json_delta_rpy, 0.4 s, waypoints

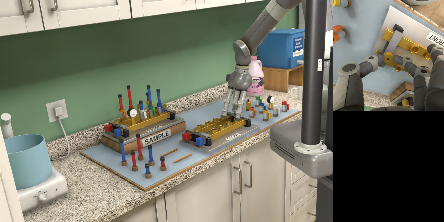R 513 112 984, 9 10 -99, -74 67 0, 20, tips 0 -24 174, 30 95 176, 0 20 176, -30 94 177. Camera -887 789 1502, 92 -23 -31, -27 -96 -9

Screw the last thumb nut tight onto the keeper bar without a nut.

{"arm": {"position": {"x": 0.3, "y": -0.1, "z": -7.2}, "grip": 0.04, "thumb": {"thumb_x": 0.0, "thumb_y": 24.4, "thumb_z": -10.5}, "index": {"index_x": 0.0, "index_y": -0.1, "index_z": 0.0}, "middle": {"middle_x": 0.0, "middle_y": -36.5, "middle_z": -18.2}, "ring": {"ring_x": 0.0, "ring_y": -0.1, "ring_z": 0.1}}}
